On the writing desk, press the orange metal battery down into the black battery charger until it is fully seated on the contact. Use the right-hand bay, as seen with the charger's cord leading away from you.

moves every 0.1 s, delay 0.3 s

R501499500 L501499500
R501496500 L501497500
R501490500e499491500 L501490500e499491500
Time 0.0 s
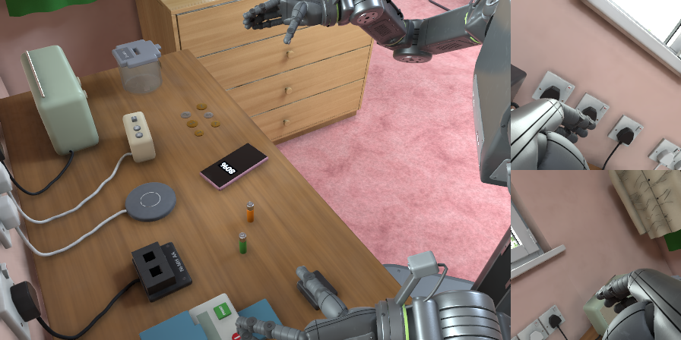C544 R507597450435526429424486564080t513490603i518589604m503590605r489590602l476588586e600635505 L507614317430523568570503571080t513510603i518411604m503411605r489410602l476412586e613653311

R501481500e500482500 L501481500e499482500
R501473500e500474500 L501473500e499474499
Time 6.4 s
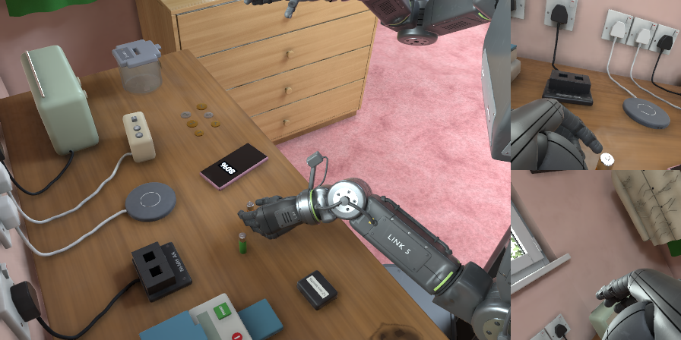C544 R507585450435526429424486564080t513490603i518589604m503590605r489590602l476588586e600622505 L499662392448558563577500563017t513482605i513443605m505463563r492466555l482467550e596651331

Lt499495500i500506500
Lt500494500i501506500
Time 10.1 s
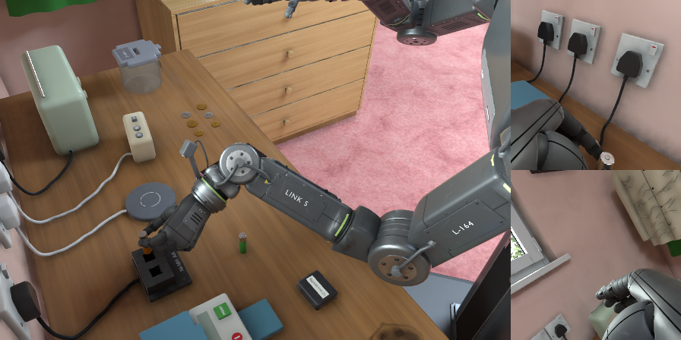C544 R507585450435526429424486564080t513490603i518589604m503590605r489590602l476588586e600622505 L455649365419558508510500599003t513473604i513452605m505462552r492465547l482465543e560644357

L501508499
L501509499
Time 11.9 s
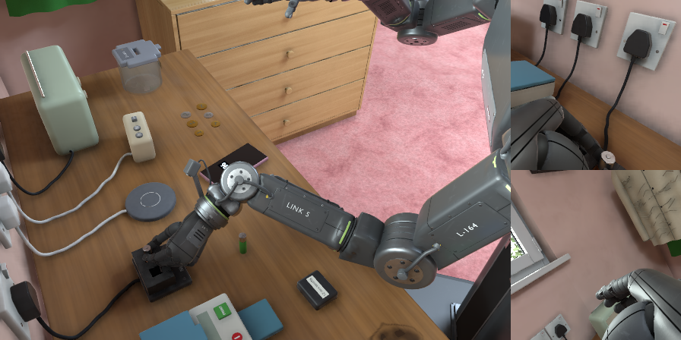C544 R507585450435526429424486564080t513490603i518589604m503590605r489590602l476588586e600622505 L455659365419557509510499599004t514474604i513452605m505462552r492465547l482465543e562645356

L504493499t500502500i499497500
L507487499t500507500i499490500m500501504r500500502l500500502
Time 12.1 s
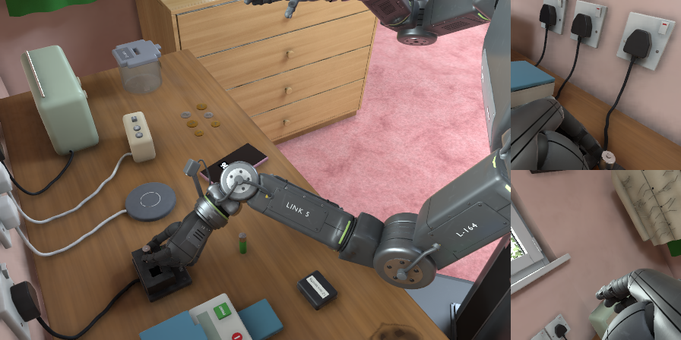C544 R507585450435526429424486564080t513490603i518589604m503590605r489590602l476588586e600622505 L455659365419558509510499599006t514475605i513451606m505462552r492465547l482465543e562645356

L511481499t499512500i499485500m500501503r500501503l500501502e503501497
L519470498t500516500i500482500m500501506r500503504l500502505e508503499
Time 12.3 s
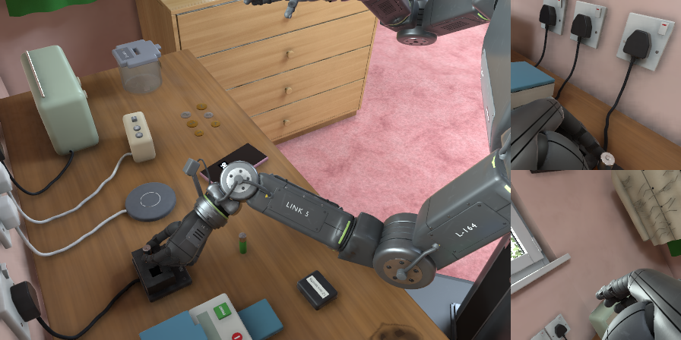C544 R507585450435526429424486564080t513490603i518589604m503590605r489590602l476588586e600622505 L455658364419558509510499599007t513476605i513450605m505462552r492465547l482465543e563645356

L526461497t499514500i500485500m500500505r500501505l500500503e513505504
L529459496t500508500m500500505l500500502e515505507
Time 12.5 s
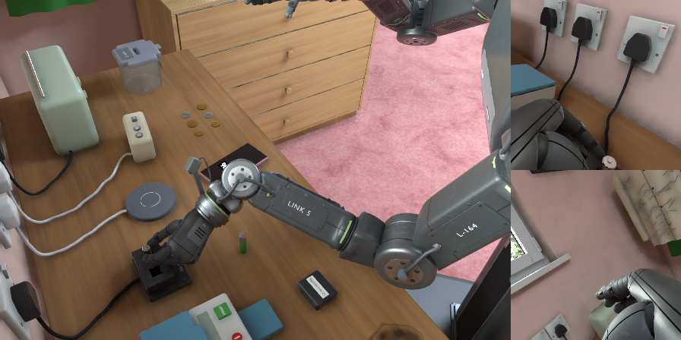C544 R507585450435526429424486564080t513490603i518589604m503590605r489590602l476588586e600622505 L456657364419558509510499599011t513478605i513447605m505463553r492465548l482465543e563646356

L528463496m500500504r500499503l501500501e515504513
L523472497i500498500r500500502l501501503e513502515
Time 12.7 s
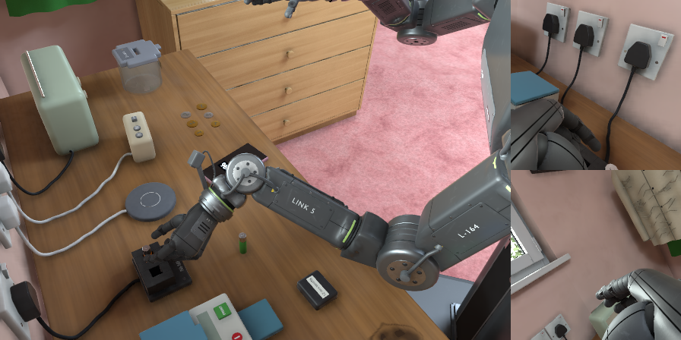C544 R507585450435526429424486564080t513490603i518589604m503590605r489590602l476588586e600622505 L459652364419558509510499599025t513487605i512435605m505464556r492466550l482467545e564646355

L517480497l501501502e511501515
L510489498500499500500
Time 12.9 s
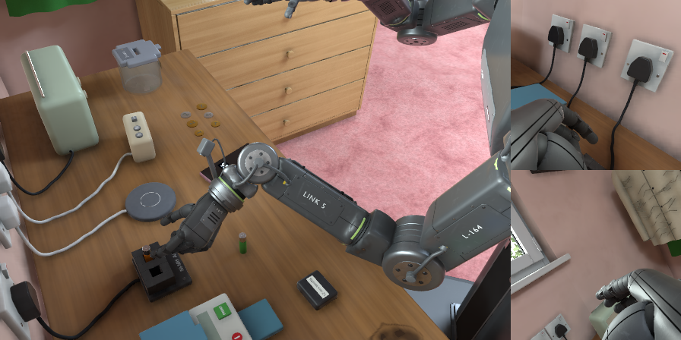C544 R507585450435526429424486564080t513490603i518589604m503590605r489590602l476588586e600622505 L464645364419558509511499599036t513495605i512428605m505464560r492466553l481466547e567647357

hold
L502498499
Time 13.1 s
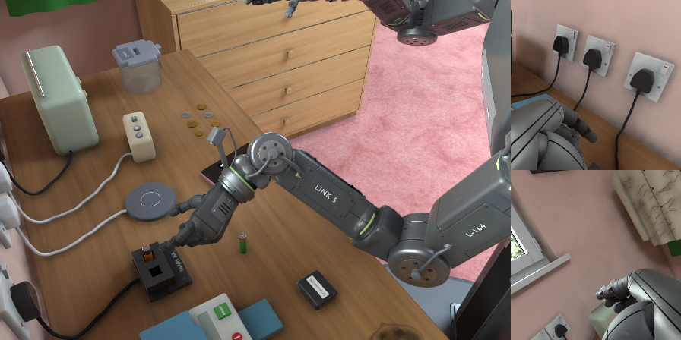C544 R507585450435526429424486564080t513490603i518589604m503590605r489590602l476588586e600622505 L469639363419558509511499599038t513496605i512426605m505464562r492466555l482467549e571648360

hold
hold
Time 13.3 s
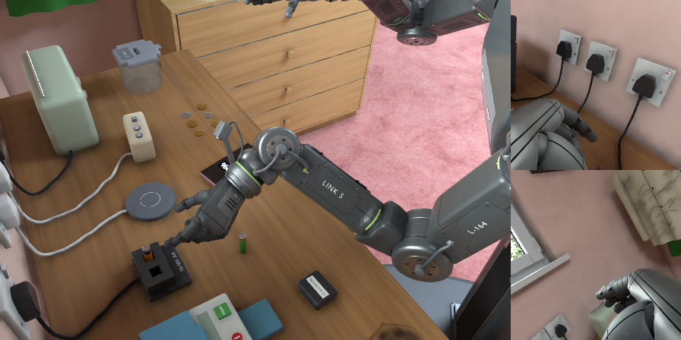C544 R507585450435526429424486564080t513490603i518589604m503590605r489590602l476588586e600622505 L470637363419558509510499599038t513496605i512426605m505464562r492466555l482468550e571648361

hold
hold
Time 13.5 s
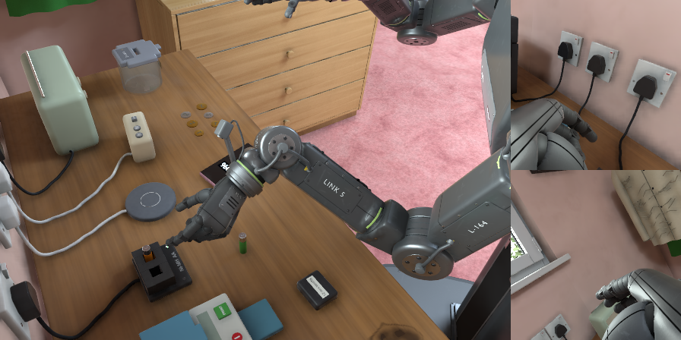C544 R507585450435526429424486564080t513490603i518589604m503590605r489590602l476588586e600622505 L470637363419558509510499599038t513496605i512426605m505464562r492466555l482468550e571648361

hold
hold
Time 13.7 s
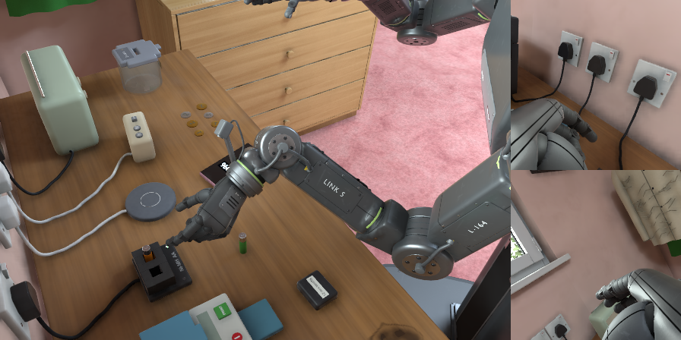C544 R507585450435526429424486564080t513490603i518589604m503590605r489590602l476588586e600622505 L470637363419558509510499599038t513496605i512426605m505464562r492466555l482468550e571648361

hold
hold
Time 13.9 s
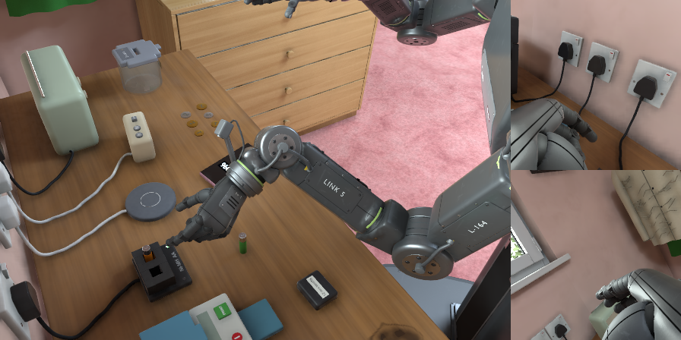C544 R507585450435526429424486564080t513490603i518589604m503590605r489590602l476588586e600622505 L470637363419558509510499600038t513496605i512426605m505464562r492466555l482468550e571648361

hold
hold
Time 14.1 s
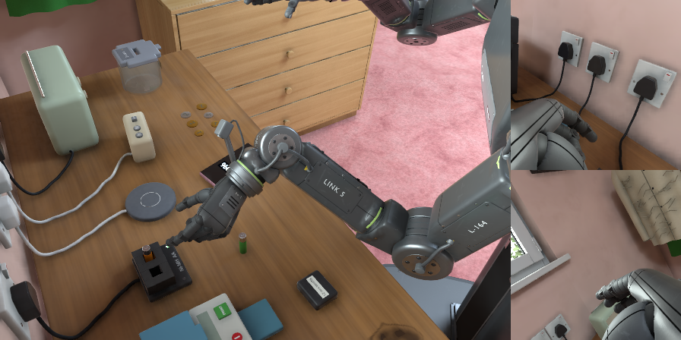C544 R507585450435526429424486564080t513490603i518589604m503590605r489590602l476588586e600622505 L470637363419558509510499600038t513496605i512426605m505464562r492466555l482468550e571648361

done
